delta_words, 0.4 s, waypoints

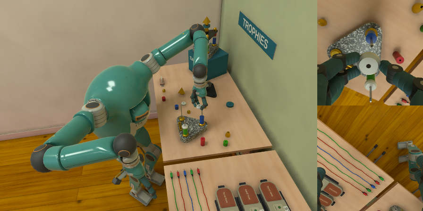R -159 748 413, 1 100 0, -75 0 66, 126, tips 0 -75 146, 12 74 147, -12 74 147. L 134 852 922, 0 100 0, 53 0 -85, 25, tips 0 21 145, 12 -22 147, -12 -21 146. Base. Camera 1056, -8 66 74, 99 11 0

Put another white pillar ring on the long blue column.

R right 0 L right 16 down 10 away 6 tipaway 0 close 15t500486495i500511497m500510497 B500500500
